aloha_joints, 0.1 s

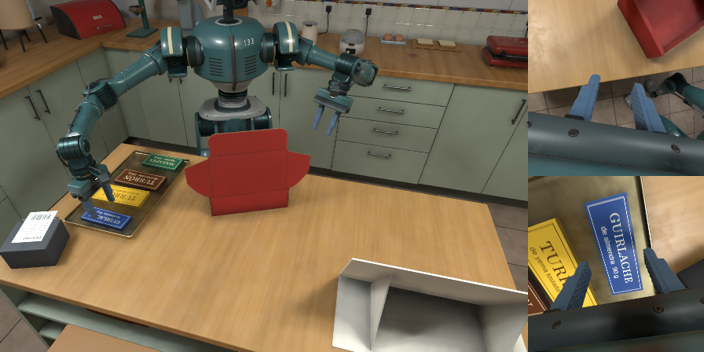R joints 70 50 -65 55 78 -88 -60, 560 -452 62, 3 7 -100, 88 -47 0, 67. L joints 61 61 -42 110 90 -92 0, 460 253 203, 21 -34 -92, -71 -70 10, 40. Torso joints 420. Base. Camera 1371 -95 778, -77 13 -63, 17 99 0
[1.060, 1.057, -0.733, 1.923, 1.568, -1.609, -0.004, 0.36, 1.229, 0.881, -1.138, 0.961, 1.369, -1.543, -1.054, 0.61, 0.420, 0.000, 0.000, 0.000]

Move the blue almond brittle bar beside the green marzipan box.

[1.061, 1.056, -0.734, 1.923, 1.566, -1.610, -0.001, 0.36, 1.193, 0.865, -1.137, 0.925, 1.364, -1.500, -1.085, 0.61, 0.420, 0.000, 0.000, 0.000]
